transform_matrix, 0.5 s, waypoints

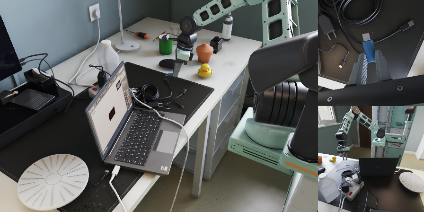R 680 -399 111, 22 12 -97, 50 -87 1, 17. Camera 167 552 735, 43 -68 -60, -85 -53 -1
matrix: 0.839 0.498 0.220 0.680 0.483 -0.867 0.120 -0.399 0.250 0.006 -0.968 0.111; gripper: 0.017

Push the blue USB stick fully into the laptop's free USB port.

matrix: 0.423 0.899 0.113 0.672 0.871 -0.438 0.224 -0.354 0.251 0.004 -0.968 0.118; gripper: 0.000
